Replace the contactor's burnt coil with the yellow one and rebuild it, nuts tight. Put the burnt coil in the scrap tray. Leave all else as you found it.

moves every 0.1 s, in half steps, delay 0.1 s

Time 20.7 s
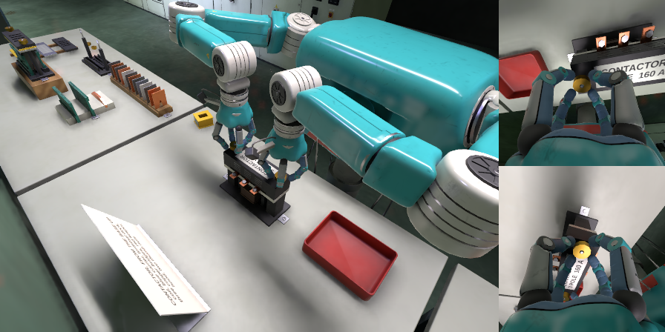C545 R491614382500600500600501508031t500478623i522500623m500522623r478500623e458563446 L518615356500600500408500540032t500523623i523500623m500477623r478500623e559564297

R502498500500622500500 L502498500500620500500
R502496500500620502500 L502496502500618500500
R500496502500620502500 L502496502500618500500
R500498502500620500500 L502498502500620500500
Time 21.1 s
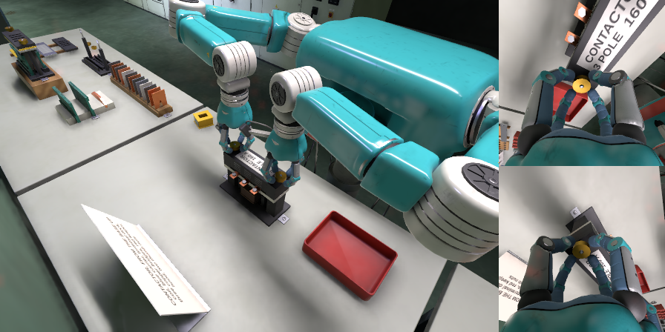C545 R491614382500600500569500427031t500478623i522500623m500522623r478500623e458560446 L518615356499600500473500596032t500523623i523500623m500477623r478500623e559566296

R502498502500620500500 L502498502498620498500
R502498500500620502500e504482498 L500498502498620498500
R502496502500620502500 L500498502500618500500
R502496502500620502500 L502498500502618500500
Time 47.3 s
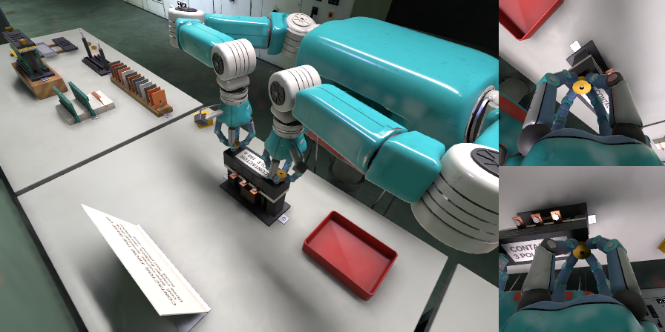C545 R491613382500600500492500600020t500483623i517500623m500517623r483500622e457568445 L518615356500600500461500408020t500516622i517500622m500483622r483500622e560559297

L502494502500388500500
R500498502500496500500t500511495i483500492m500483492r515500493 L500496500500430500500
Rt500509496i486500494m500486494r512500495 L502496500500472500500
Rr512500494 L502496502
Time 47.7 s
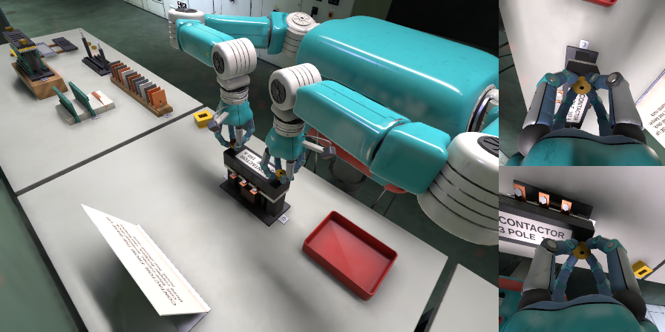C545 R490613382500600500471500596021t500483623i517500623m500517623r483500622e457567445 L518615356500600500525500403020t500516622i516500622m500483622r483500622e560557297

Ri486500493m500486493
R502492502 L502494502
R502472502 L502474500
R500454502500504500500 L500456498500504500500
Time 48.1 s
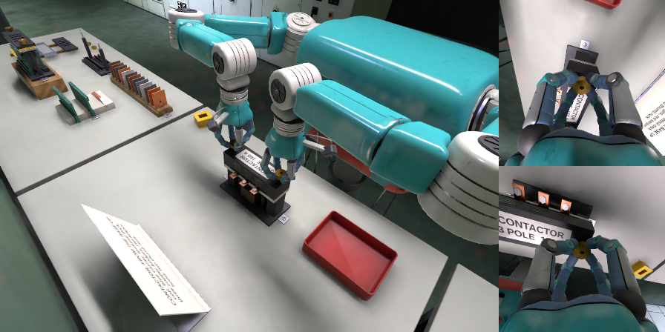C545 R491612382500600500471500596021t500483623i517500623m500517623r483500622e458566445 L518614356500600500526500403020t500516622i516500622m500483622r483500622e560556297

R487462515500526500500 L491462485500514500500
R474484528498552500500 L482486467500530500500
R464508537500576500500 L466514448500556500500
R463520539500594502500e498496554 L457534433500582500500
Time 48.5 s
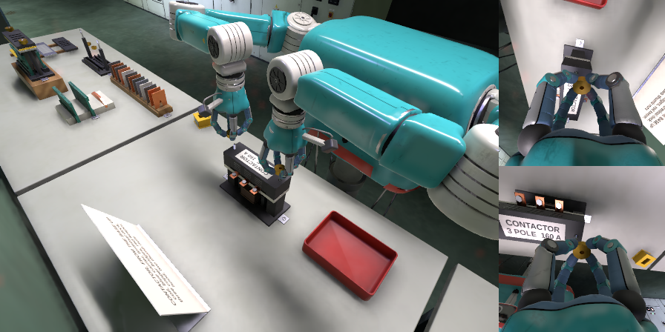C545 R487607386500600499497501600021t500483623i517500623m500517623r483500622e457564452 L515609351500600500509500400020t500516622i516500622m500483622r483500622e562556295

R464526537500602502500e500498552 L459544431500596500500
R470526532500604500500t500511495i484500492m500484492r514500493e501502544 L464546436500602500500
R474528530500602500500t500512494i482500491m500482491r516500492 L466548444500602500500
R474528528500602502500t500513493i480500489m500480489r518500490 L466552446500602500500
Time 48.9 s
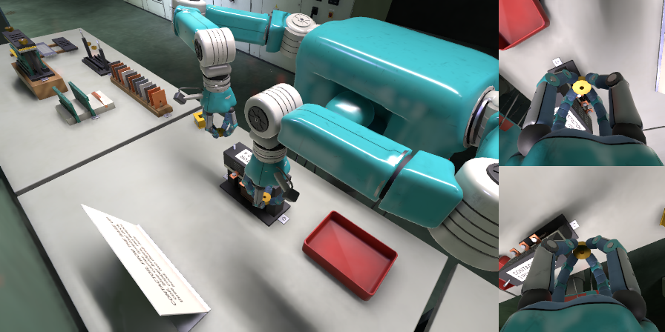C545 R479613393500600500566500575021t500483623i517500623m500517623r483500622e457564463 L506619336500600500443500418020t500516622i516500622m500483622r483500622e563566292

R476528524500602502500 L468560448500602500500
R480530523500602502500 L471568452500600502500
R480532523500604500500 L477580463500584502500
R481532521500604500500 L486584477500564502500
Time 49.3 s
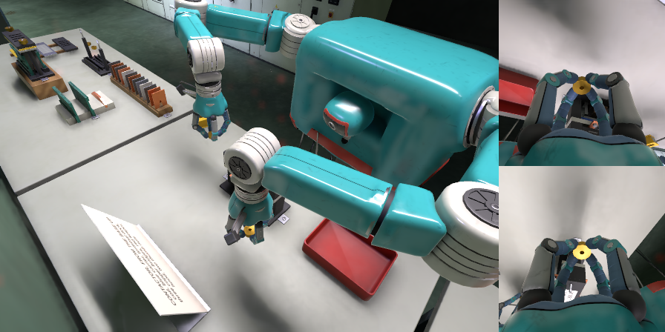C545 R474620398500600500600500509020t500483623i517500623m500517623r483500622e457567469 L499633325500600501403500477020t500516622i516500622m500483622r483500622e563575292

R483534519500604502500e503506518 L493566490498536500500
R485538517500602502500 L500540498
R485542517500602500500 L502524500500502502500
R487546517500602500500 L502518502
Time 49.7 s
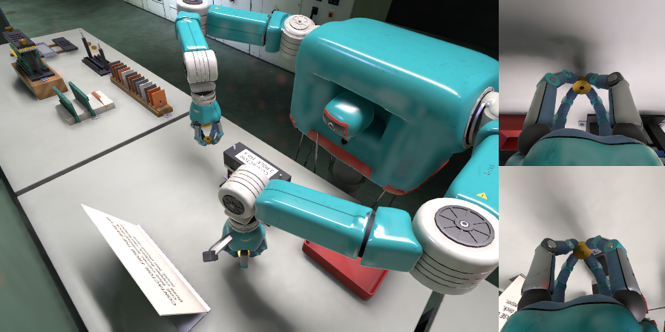C545 R470629402500600500578500437020t500483623i517500623m500517623r483500622e458569474 L497646323500600500400500499020t500516622i516500622m500483622r483500622e562582293

R487554513500604502500t500512494i482500491m500482491r516500492 L502510502
R491558511500600502500t500513493i481500489m500480489r518500490 L502502502
R495550508500576500500
R498540504500548500500 Lr518500490
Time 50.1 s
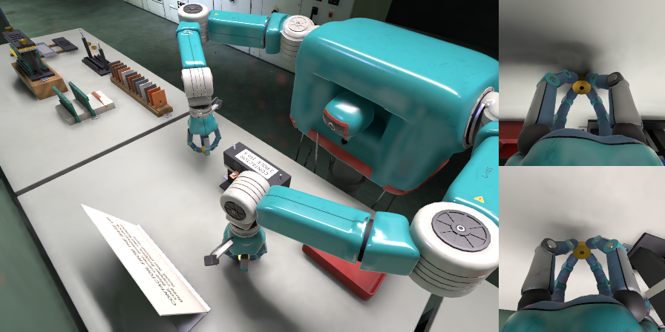C545 R467641405500600500516500401020t500483623i517500623m500517623r483500622e458575475 L497649323500600500400500499020t500516622i516500622m500483622r483500622e562583293

R502530502500522500500t500511495i484500492m500483492r515500493
R502522500t500509496i487500494m500486493r512500494
hold
R502500502500500502500
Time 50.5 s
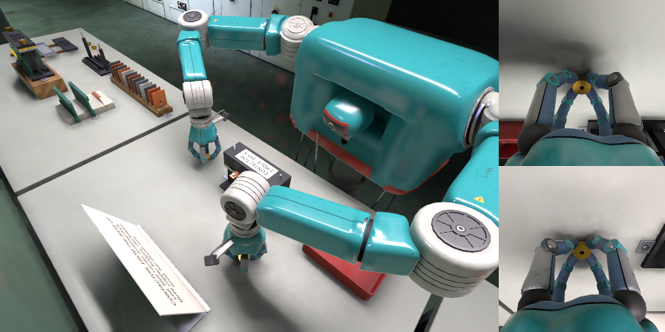C545 R467648405500600500501500400021t500483623i517500623m500517623r483500622e458578475 L497649323500600500400500499020t500516622i517500622m500483622r483500622e562583293

R502498502t500510495i485500492m500485492r513500493
R502498502500500500500i486500493m500486493r513500494
Rt500508497i489500495m500489495r510500496 Lt500491496i486500493m500514493r514500493
Rt500503499i496500499m500496499r504500499 Lt500497499i495500498m500505498r505500498
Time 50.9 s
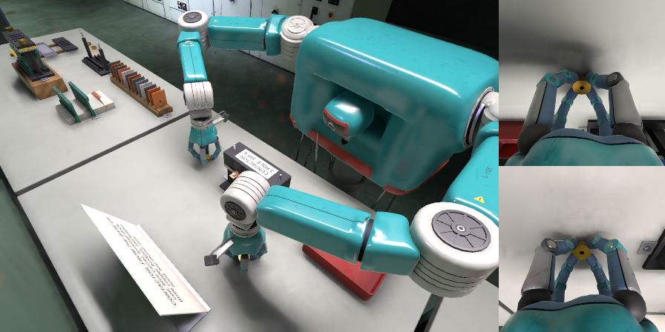C545 R467648405500600500501500400021t500483623i517500623m500517623r483500622e458578475 L497649323500600500400500499020t500517622i517500622m500483622r483500622e562583293

R502496502t500499500i501500500m500501500r499500500 L500494500t500501500i501500500m500499500r499500500
Rt500498500i502500500m500502500r498500500 Lt500502500i502500500m500498500r498500500
Rt500497500i503500500m500503500r497500500 Lt500503500i503500500m500497500r497500500
Rt500496500i504500500m500504500r496500500 L502498502t500504500i504500500m500496500r496500500
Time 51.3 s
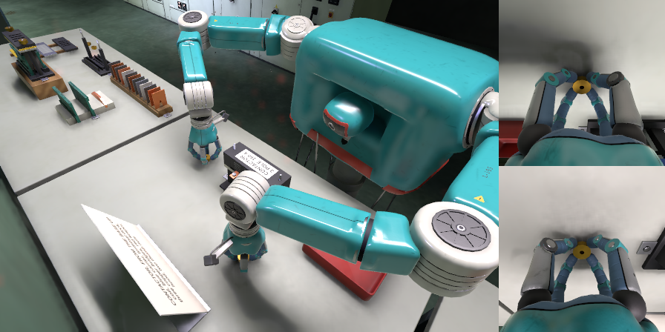C545 R467647405500600500501500400026t500481623i519500623m500520623r480500623e458578475 L497649323500600500400500499025t500519623i519500623m500481623r481500623e562582293

R500494500t500488500i512500500m500512500r488500500 L502494502t500512500i512500500m500488500r488500500
R498474498t500481500i519500500m500519500r480500500 L502474502t500519500i520500500m500480500r480500500
R496450494t500476500i525500500m500525500r474500500e500472496 L502446502t500525500i526500500m500474500r474500500
R485426483t500474499i528500499m500527499r472500500e497460490 L503418508t500527500i528500500m500472500r472500500
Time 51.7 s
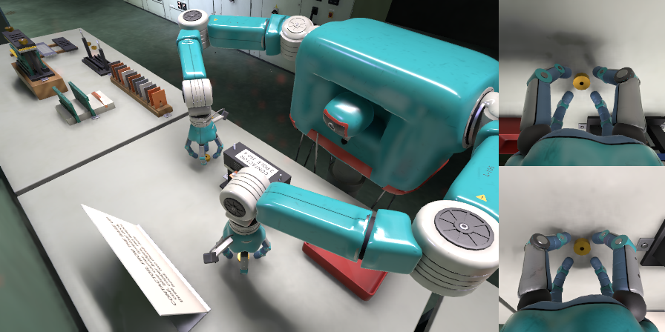C545 R466642404500600500501500400061t500462624i536500624m500536624r463500623e458576475 L497643323500600500400500500061t500538623i536500623m500463623r463500623e562579292

R472410470t500479500i523500500m500523500r478500500 L503396516t500522500i523500500m500477500r477500500
R463410462i515500499m500515499 L508394536
R463414460t500494500 L510394555
R474434470 L513412577
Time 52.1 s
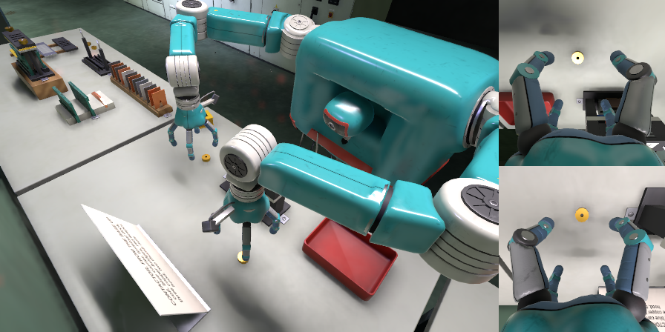C545 R459624397500600500501500400103t500442624i558500623m500558623r442500623e457568469 L498622330499600500400499499105t500559623i558500623m500441623r441500623e561568294

R483456481m500501500 L514430593
R491478493 L515450607
R498492498 L518466611
L518480609
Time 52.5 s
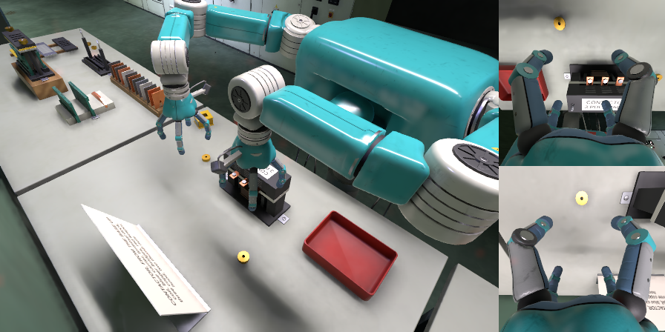C545 R456618394500600500501500400105t500441623i559500623m500559623r441500623e457566467 L502610352500600500400500499106t500560623i559500623m500441623r441500623e555561303

L517490601
L513498577
L507500550
L504500524
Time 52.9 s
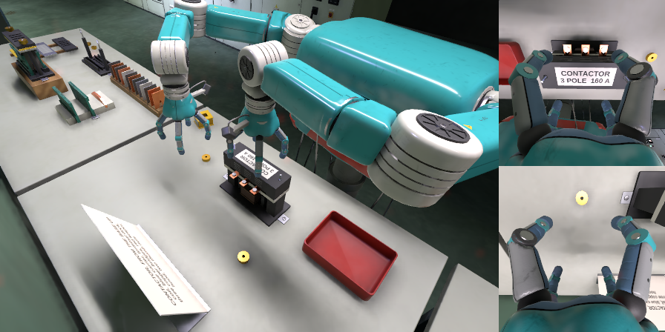C545 R456619394500600500501500400105t500441623i559500623m500559623r441500623e457566466 L504610369500600500400500499106t500560623i559500623m500441623r441500623e550559312

hold
hold
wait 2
L500522500500502500500t500494500i496500500m500504500r504500500
L500544498t500493500i495500500m500505500r505500500
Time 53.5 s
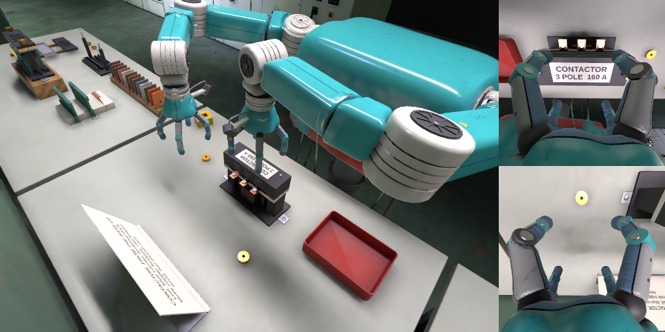C545 R456619394500600500501500400105t500441623i559500623m500559623r441500623e457566467 L504610369500600500400500499106t500560623i559500623m500441623r441500623e549560312

L500552500r505500500
L500546500t500498500i495500500m500505500r505500500
L502534502i495500500m500505500r505500500
L502522502t500499500i495500500m500505500r505500500
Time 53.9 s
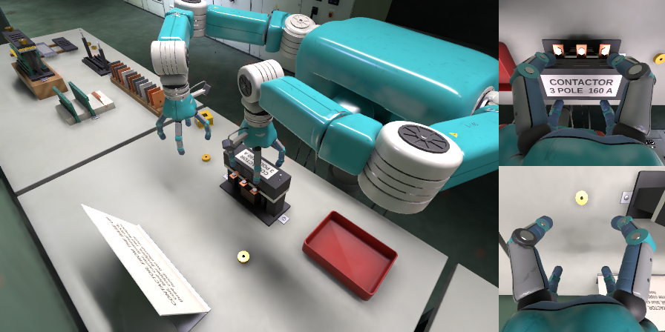C545 R456619394500600500501500400105t500441623i559500623m500559623r441500623e457566467 L504621369500600501400500500094t500553623i553500623m500446623r447500623e549566312

L502510502t500498500i495500500m500505500r505500500
Lt500497500i495500500m500505500r505500500
Lt500496500i495500500m500505500r501500500
Lt500496500i500500499m500499500
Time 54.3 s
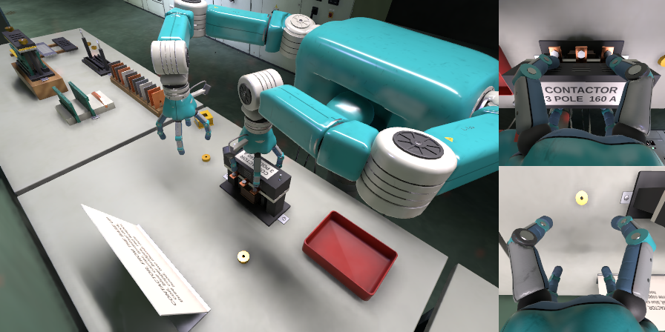C545 R456619394500600500501500400105t500441623i559500623m500559623r441500623e457566467 L504623369500600500400500500085t500550623i549500623m500451623r450500623e549567312

Lt500497500i501500500m500499500
Lt500501500i499500500m500501500r502500500
Lt500496500i489500500m500511500r510500500
Lt500490499i481500498m500520498r519500498
Lt500485499i477500497m500524497r523500497
hold
L500492500
L502470500t500487498
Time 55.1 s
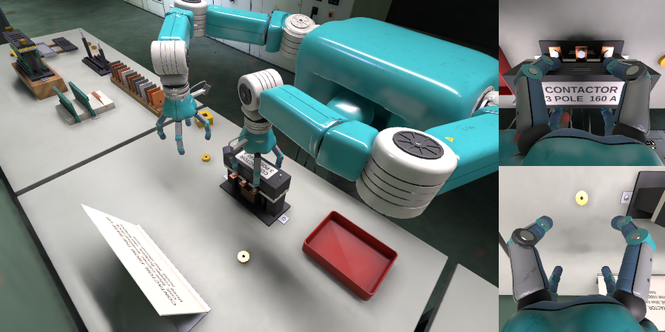C545 R456619394500600500501500400105t500441623i559500623m500559623r441500623e457566467 L504623369500600501400500500080t500547623i547500623m500454623r454500623e549567312

R504494500 L502440500
R510476497 L502412502
R522456493 L502400500
R549450479 L509418485
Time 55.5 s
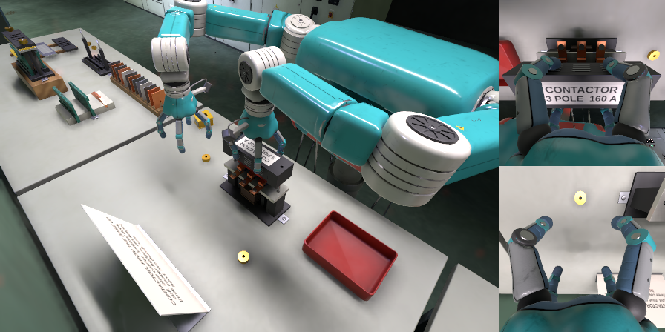C545 R458614393500600500501500400105t500441623i559500623m500559623r441500623e457564466 L504607369500600500400500500080t500547623i547500623m500454623r454500623e550558313

R576456463 L518450467
R593472454e502478438 L532484434
R601488451 L544506407
R605500451 L551522394
